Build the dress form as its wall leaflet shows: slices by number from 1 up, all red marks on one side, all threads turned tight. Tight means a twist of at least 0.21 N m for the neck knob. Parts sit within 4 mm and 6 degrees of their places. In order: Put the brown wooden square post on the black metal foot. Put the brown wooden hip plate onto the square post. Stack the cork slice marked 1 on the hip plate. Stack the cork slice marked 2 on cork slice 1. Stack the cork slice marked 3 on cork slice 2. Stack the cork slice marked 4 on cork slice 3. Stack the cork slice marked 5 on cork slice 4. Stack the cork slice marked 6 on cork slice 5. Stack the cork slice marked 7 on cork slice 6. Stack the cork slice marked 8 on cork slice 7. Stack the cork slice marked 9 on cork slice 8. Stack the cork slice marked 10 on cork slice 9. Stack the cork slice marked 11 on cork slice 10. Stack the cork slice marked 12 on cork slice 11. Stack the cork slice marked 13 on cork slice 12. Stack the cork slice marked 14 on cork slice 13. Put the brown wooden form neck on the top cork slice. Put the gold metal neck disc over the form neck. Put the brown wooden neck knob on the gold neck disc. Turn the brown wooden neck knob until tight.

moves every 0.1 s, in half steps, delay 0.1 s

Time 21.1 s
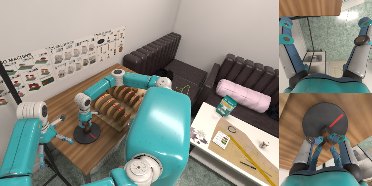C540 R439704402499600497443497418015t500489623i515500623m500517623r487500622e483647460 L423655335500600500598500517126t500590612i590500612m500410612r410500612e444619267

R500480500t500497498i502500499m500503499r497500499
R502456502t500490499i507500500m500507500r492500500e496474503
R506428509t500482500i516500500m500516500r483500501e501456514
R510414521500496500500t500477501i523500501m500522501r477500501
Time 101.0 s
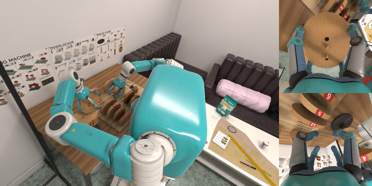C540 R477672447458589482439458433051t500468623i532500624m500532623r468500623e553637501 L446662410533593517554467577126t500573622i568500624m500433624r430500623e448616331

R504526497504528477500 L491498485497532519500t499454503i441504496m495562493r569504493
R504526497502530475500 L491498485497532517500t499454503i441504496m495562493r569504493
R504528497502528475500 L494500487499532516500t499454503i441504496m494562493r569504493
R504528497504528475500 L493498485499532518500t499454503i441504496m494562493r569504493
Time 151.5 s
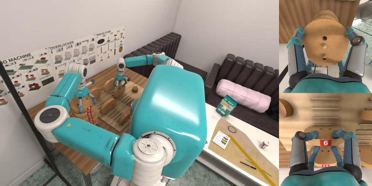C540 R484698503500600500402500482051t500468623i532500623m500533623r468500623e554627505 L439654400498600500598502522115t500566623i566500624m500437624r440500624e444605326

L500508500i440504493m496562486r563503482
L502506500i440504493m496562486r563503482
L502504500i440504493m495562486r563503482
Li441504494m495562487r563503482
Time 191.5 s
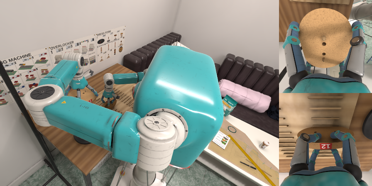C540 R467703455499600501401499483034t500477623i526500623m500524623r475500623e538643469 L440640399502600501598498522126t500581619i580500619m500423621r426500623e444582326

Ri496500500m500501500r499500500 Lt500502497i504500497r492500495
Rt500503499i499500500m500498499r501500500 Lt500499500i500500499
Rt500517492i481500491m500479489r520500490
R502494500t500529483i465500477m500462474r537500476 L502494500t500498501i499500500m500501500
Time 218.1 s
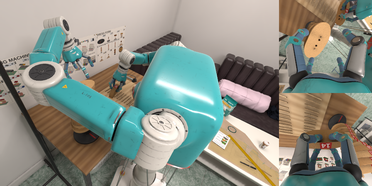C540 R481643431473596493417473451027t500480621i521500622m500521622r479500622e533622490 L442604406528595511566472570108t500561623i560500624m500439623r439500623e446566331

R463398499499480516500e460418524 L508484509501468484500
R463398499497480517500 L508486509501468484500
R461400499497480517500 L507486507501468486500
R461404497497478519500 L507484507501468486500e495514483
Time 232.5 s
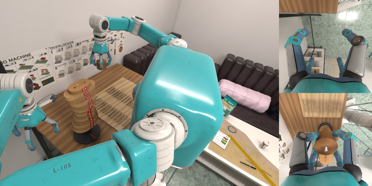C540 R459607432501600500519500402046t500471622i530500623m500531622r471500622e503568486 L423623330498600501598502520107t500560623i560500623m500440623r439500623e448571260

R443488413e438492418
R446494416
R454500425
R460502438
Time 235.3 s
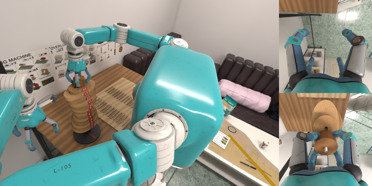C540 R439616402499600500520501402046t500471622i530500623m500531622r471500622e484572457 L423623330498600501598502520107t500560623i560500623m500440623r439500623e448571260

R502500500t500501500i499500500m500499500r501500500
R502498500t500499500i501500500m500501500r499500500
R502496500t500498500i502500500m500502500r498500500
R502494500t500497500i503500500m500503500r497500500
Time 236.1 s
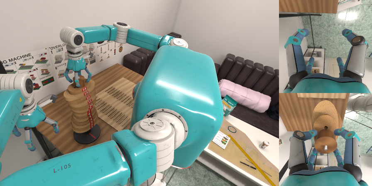C540 R439615402499600500520501402060t500464623i537500623m500537623r464500623e484570457 L423623330498600501598502520107t500560623i560500623m500440623r439500623e448571260

R527446538r499500500
R543458559e532480565
R557478577e543492581
R564496584e553504588 Le500508502
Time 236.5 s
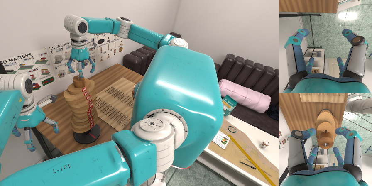C540 R444604409499600500520501402068t500459623i541500623m500541623r459500623e488565465 L423623330498600501598501520107t500560623i560500623m500440623r439500623e448571260

R567508585e561512586
R566516581e565514579
R569526577500500498500e573514576
R570536570
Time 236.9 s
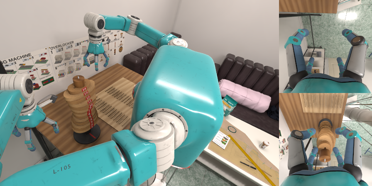C540 R458605428499600501520501402068t500459623i541500623m500541623r459500623e501567484 L423623330498600501598501520107t500560623i560500623m500440623r439500623e448572260

R569544567
R568550561
R569554556
R569558556498502500500
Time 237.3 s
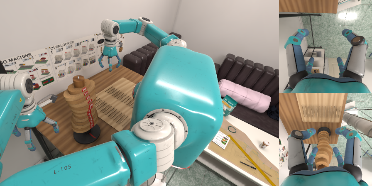C540 R473615443499600501520501402068t500459623i541500623m500541623r459500623e519571498 L423623330498600501598501520107t500560623i560500623m500440623r439500623e448572260

R569560554
R569560554
R569558554
R569558554
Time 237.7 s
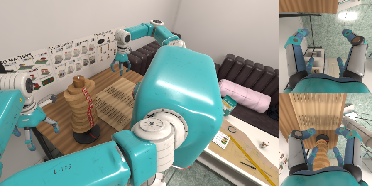C540 R488629455499600500519500402068t500459623i541500623m500541623r459500623e539574507 L423623330498600501598501520107t500560623i560500623m500440623r439500623e448572260

R567560553
R569560554
R569558554500502500500
R567560555
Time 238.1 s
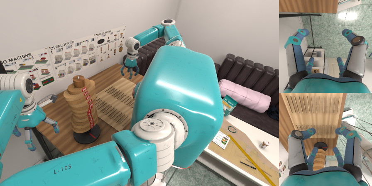C540 R503643468499600500519500402068t500459623i541500623m500541623r459500623e560570509 L423623330498600501598501520107t500560623i560500623m500440623r439500623e448572260

R567560555
R569560554
R569560554
R569560556
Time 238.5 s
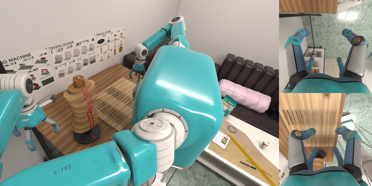C540 R518657480500600500519500402068t500459623i541500623m500541623r459500623e573564507 L423623330498600501598502520107t500560623i560500623m500440623r439500623e448572260

R567558555
R569560554502502500500
R569560554
R569560554
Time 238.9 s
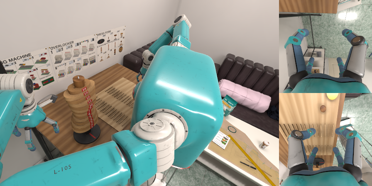C540 R533671492500600500519500402068t500459623i541500623m500541623r459500623e578562505 L423623330498600501598502520107t500560623i560500623m500440623r439500623e448572260

R567560555
R567560553
R564564551
R553568543
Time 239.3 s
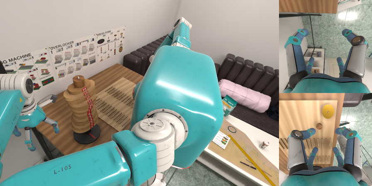C540 R548685504500600500518500402068t500459623i541500623m500541623r459500623e579567505 L423623330498600501598502520107t500560623i560500623m500440623r439500623e448572260

R538572530
R524570518
R510560508e486556503
R502542502
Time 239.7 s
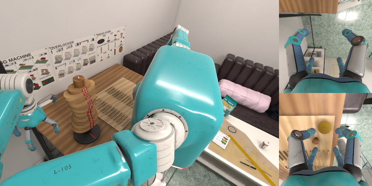C540 R557701511500600499518499402068t500459623i541500623m500541623r459500623e579579507 L423623330498600501598502520107t500560623i560500623m500440623r439500623e448572260

R498516500
R502502500
hold
hold
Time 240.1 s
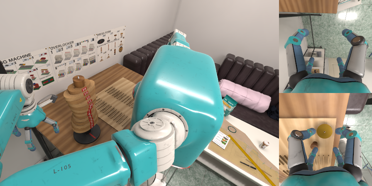C540 R557707512500600500518500402068t500459623i541500623m500541623r459500623e577584507 L423623330498600501598502520107t500560623i560500623m500440623r439500623e448572260

R498520500
R496544503
R498550502
R498542502502500502500
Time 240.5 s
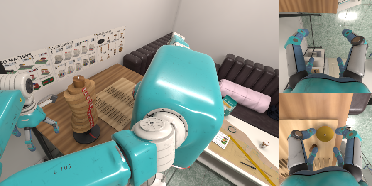C540 R556713512500600499518499402068t500459623i541500623m500541623r459500623e576589506 L423623330498600501598502520107t500560623i560500623m500440623r439500623e448572260

R500534500
R502524500
R502516500
R500512500
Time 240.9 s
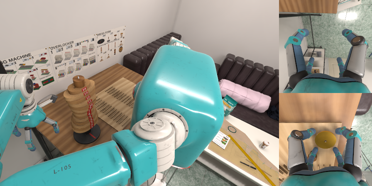C540 R556720512500600500518500402068t500459623i541500623m500541623r459500623e575597505 L423623330498600501598502520107t500560623i560500623m500440623r439500623e448572260

R500508500
R500506500
hold
R500504500
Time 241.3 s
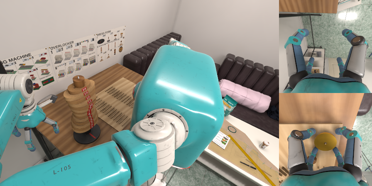C540 R556722512500600501518500402068t500459623i541500623m500541623r459500623e574599505 L423623330498600501598502520107t500560623i560500623m500440623r439500623e448572260

Rm500501501
hold
R500502500
R500496500r499500501
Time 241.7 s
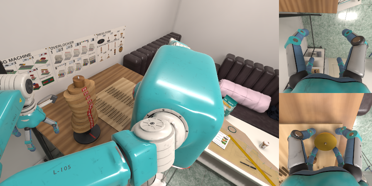C540 R556722512500600500518500402068t500459623i541500623m500541623r459500623e574599505 L423623330498600501598502520107t500560623i560500623m500440623r439500623e448572260

R500488500
R502488500
R502492500
Rr501500499
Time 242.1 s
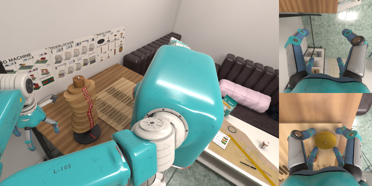C540 R556721512500600500518500402069t500459623i542500623m500542624r458500624e574598505 L423623330498600501598502520107t500560623i560500623m500440623r439500623e448572260

hold
Rt500504501i496500500m500496500r504500500
Rt500505500i495500500m500495499r505500500
Rt500505500i495500500m500494499r505500500
Rt500505500i495500500m500495500r505500500
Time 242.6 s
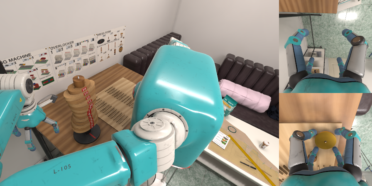C540 R556720512500600500518500402062t500463623i538500623m500538623r462500623e575598505 L423623330498600501598502520107t500560623i560500623m500440623r439500623e448572260

Rt500505500i495500500m500495500r505500500
Rt500505500i495500500m500495500r505500500
Rt500505500i495500500m500495500r505500500
Rt500499500i499500500m500499500r505500500
Rt500502499i497500499m500498499r502500499
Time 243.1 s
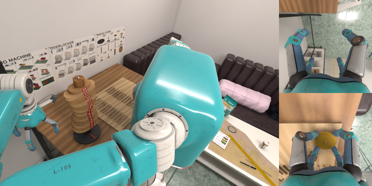C540 R556720512500600500518500402052t500468623i534500623m500533623r468500623e575598505 L423623330498600501598502520107t500560623i560500623m500440623r439500623e448572260

Rt500504499i495500499m500495499r504500499
hold
Ri495500499
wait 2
R502480500
R500460498
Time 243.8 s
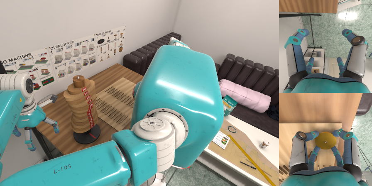C540 R556720512500600500518500402051t500468623i533500623m500532623r468500623e575598505 L423623330498600501598502520107t500560623i560500623m500440623r439500623e448572260

R497436494
R490420492
R476412480
R462412468498500500500
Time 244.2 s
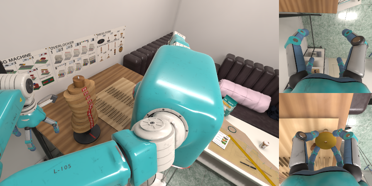C540 R555708511500600501518501402051t500468623i533500623m500532623r468500623e577586507 L423623330498600501598502520107t500560623i560500623m500440623r439500623e448572260

R452418458
R442426452
R440430450
R440432450
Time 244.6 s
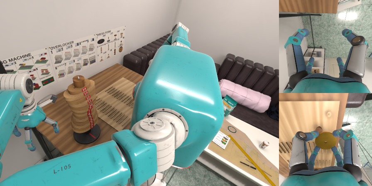C540 R546692504500600501518501402051t500468623i533500623m500532623r468500623e578573507 L423623330498600501598502520107t500560623i560500623m500440623r439500623e448572260

R440432448
R440432450
R438430450498500498500
R438430450
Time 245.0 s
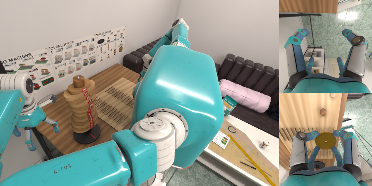C540 R531675491499600501518501402051t500468623i533500623m500532623r468500623e576567506 L423623330498600501598502520107t500560623i560500623m500440623r439500623e448572260

R440432448
R440432448
R440432450
R440432450
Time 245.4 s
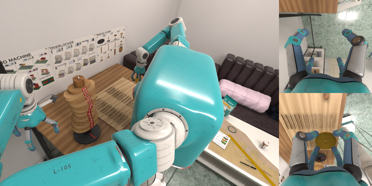C540 R519662482500600500518500402051t500468623i533500623m500532623r468500623e571567507 L423623330498600501598502520107t500560623i560500623m500440623r439500623e448572260

R438430448
R438430450
R440430450e433512502
R440432450
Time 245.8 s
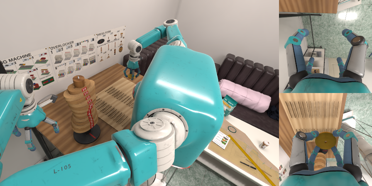C540 R503645469500600500518500402051t500468623i533500623m500532623r468500623e560571509 L423623330498600501598502520107t500560623i560500623m500440623r439500623e448572260

R440430448500498500500
R440430448
R440430450
R440432450
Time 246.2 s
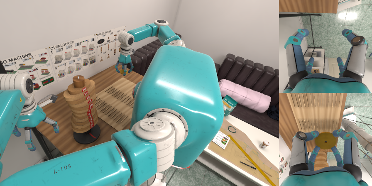C540 R490630458500600500518500402051t500468623i533500623m500532623r468500623e542573507 L423623330498600501598502520107t500560623i560500623m500440623r439500623e448572260

R440432448500500500500
R439434446
R438438442
R438444438500500500500
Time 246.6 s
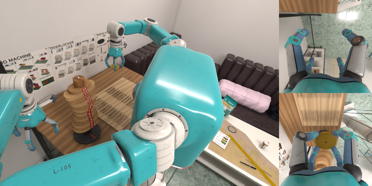C540 R476616447500600500518500402051t500468623i533500623m500532623r468500623e523572500 L423623330498600501598502520107t500560623i560500623m500440623r439500623e448572260

R439452434
R438460428
R437470424e428480432
R439478422e436468426
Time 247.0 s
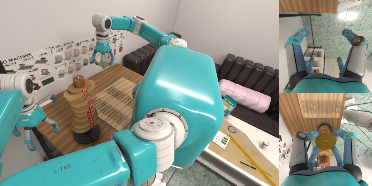C540 R462605432500600500518500402051t500468623i533500623m500532623r468500623e504568487 L423623330498600501598502520107t500560623i560500623m500440623r439500623e448572260

R440486419e443462423
R444494419500500502500
R449498424
R457500433
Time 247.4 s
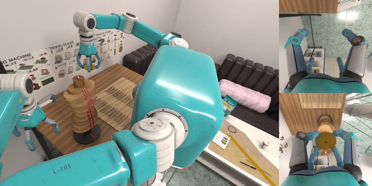C540 R448603414500600500518500402051t500468623i533500623m500532623r468500623e491562470 L423623330498600501598502520107t500560623i560500623m500440623r439500623e448572260

R466502445
R474500460
R488498478
hold
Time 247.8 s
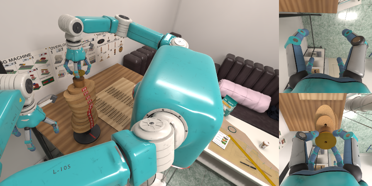C540 R439604402500600500518500402051t500468623i533500623m500532623r468500623e484562457 L423623330498600501598502520107t500560623i560500623m500440623r439500623e448572260

hold
hold
R502504500500500502500
R504512499
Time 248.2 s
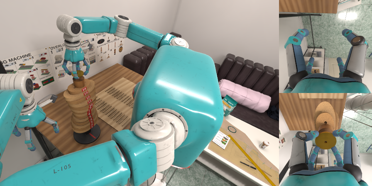C540 R439604401500600500518500402051t500468623i533500623m500532623r468500623e484562456 L423623330498600501598502520107t500560623i560500623m500440623r439500623e448572260

R504512501500500502500
R502508502
R502508500
R502508498
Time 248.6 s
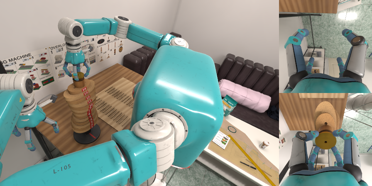C540 R439607401499600500518500402051t500468623i533500623m500532623r468500623e484564457 L423623330498600501598502520107t500560623i560500623m500440623r439500623e448572260

R504506497
R504506499
R502508502
R502506500
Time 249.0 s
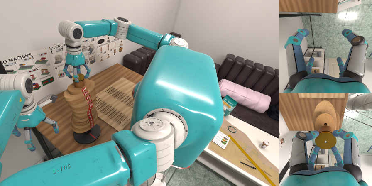C540 R439609401499600500518500402051t500468623i533500623m500532623r468500623e484565457 L423623330498600501598502520107t500560623i560500623m500440623r439500623e448572260

R502502500
hold
hold
Rt500502499i497500499m501497499r503500499
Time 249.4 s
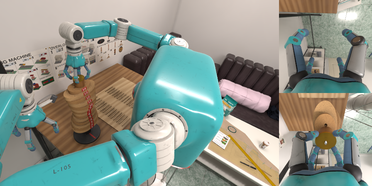C540 R439610401499600500518500402051t500468623i533500623m500532623r468500623e484566457 L423623330498600501598502520107t500560623i560500623m500440623r439500623e448572260

R502494500t500501500i499500500m500499500r501500500
R502490498t500499500i501500500m500501500r499500500
R502488498t500498500i502500500m500502500r498500500
R504490499t500497500i503500500m500503500r496500500
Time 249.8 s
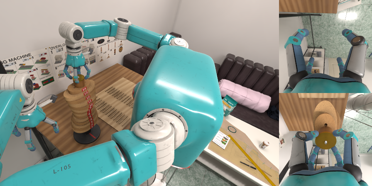C540 R439610401499600500518500402052t500467623i534500623m500533623r468500623e484565457 L423623330498600501598502520107t500560623i560500623m500440623r439500623e448572260

R504488499t500495500i505500500m500505500r495500500
R502470502t500494500i505500500m500505500r494500500
R505454507m500504500
R524454532500496500500t500498500e516470530
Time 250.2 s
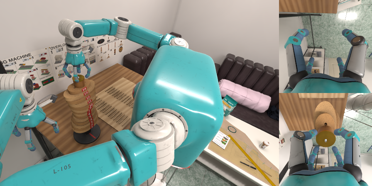C540 R439606401499600500518500402062t500462623i538500623m500537623r463500623e484564457 L423623330498600501598502520107t500560623i560500623m500440623r439500623e448572260

R543464559500494500500e532478563
R557480577500492500500
R562494584500492498500
R562506584500492498500
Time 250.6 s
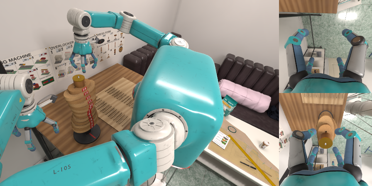C540 R447599413498600500522501402066t500460623i540500623m500539623r461500623e491560469 L423623330498600501598501520107t500560623i560500623m500440623r439500623e448572260

R564516580500490498500
R565528576500490498500
R564538574500492500500
R563546568500492500500
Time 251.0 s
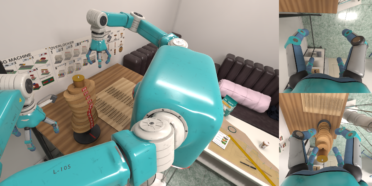C540 R460603431499600500529500404066t500460623i540500623m500539623r461500623e504563487 L423623330498600501598501520107t500560623i560500623m500440623r439500623e448572260

R562554562500492500500
R561562556500494500500
R561564554500494498500e579516542
R561566554500494498500
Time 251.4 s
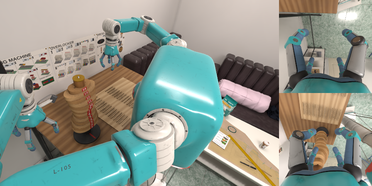C540 R474616445499600500534500406066t500460623i540500623m500539623r461500623e521569499 L423623330498600501598501520107t500560623i560500623m500440623r439500623e448572260

R558566552500494500500
R561566554500492500500
R561566554500492500500
R559566554500494500500
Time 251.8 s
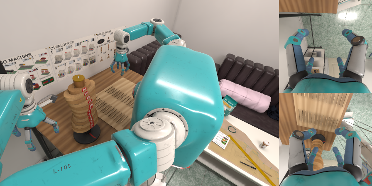C540 R487631457500600500539500408066t500460623i540500623m500539623r461500623e540572506 L423623330498600501598501520107t500560623i560500623m500440623r439500623e448572260

R558566552500494502500
R558566552500494502500
R561566554500492500500
R559566554502494500500
